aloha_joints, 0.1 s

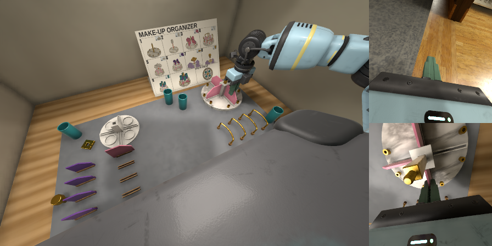R joints 126 68 -107 98 -88 80 26, 496 -429 885, 0 0 -100, 5 -100 0, 3. L joints 30 19 -114 39 -85 45 -155, -161 267 388, -82 0 -57, 0 100 0, 0. Torso joints 397. Base. Head -25 56. Camera 182 -30 1289, 51 -24 -83, -42 -91 0
[0.520, 0.323, -1.986, 0.678, -1.480, 0.784, -2.710, 0.00, 2.206, 1.189, -1.875, 1.711, -1.538, 1.402, 0.460, 0.03, 0.397, 0.000, 0.000, 0.000, -0.437, 0.977]

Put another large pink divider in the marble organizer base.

[0.520, 0.323, -1.986, 0.678, -1.480, 0.784, -2.710, 0.00, 2.200, 1.188, -1.876, 1.710, -1.541, 1.396, 0.459, 0.00, 0.397, 0.000, 0.000, 0.000, -0.437, 0.977]
